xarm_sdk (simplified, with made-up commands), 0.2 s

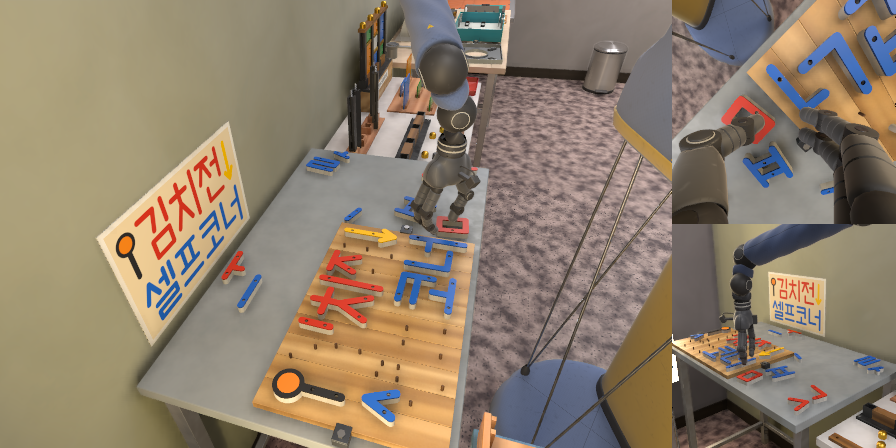R 476 -170 74, 3 1 -100, 89 46 3, 45, tips 0 -37 177, 15 29 179, -15 31 178. Base. Camera 685 655 724, 4 -78 -62, -100 0 -5
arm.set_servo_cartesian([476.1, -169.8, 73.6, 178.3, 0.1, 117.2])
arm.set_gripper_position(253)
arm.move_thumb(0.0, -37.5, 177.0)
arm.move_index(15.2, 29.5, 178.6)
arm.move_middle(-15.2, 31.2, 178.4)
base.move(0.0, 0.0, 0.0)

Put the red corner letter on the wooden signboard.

arm.set_servo_cartesian([471.0, -229.5, 73.3, 177.8, 0.2, 106.2])
arm.set_gripper_position(156)
arm.move_thumb(0.0, -24.5, 177.0)
arm.move_index(15.2, 23.5, 178.6)
arm.move_middle(-15.2, 25.2, 178.5)
